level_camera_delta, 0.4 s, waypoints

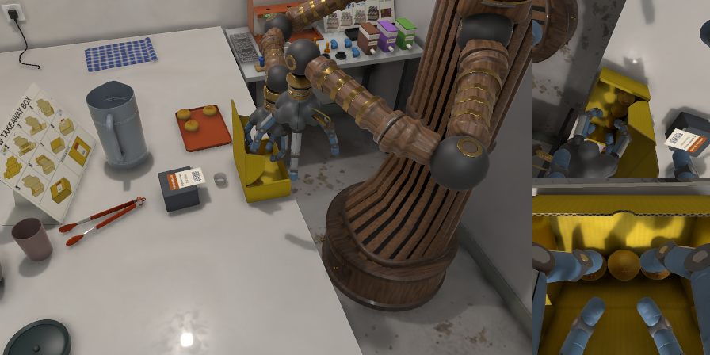R -15 976 1136, -18 98 -4, -50 -13 -86, 61, tips 0 -40 179, 40 0 179, 0 40 178, -40 0 179. L 78 789 943, -2 100 6, -9 5 -99, 195, tips 0 109 179, 110 0 179, 0 -110 179, -110 0 179. Base. Camera 1836, 0 69 72, 100 0 0

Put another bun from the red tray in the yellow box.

R536493582503501494499t500499500i500500500m500500500r500500500 L500500501t500500500i500500500m500500500r500500500 B500500500
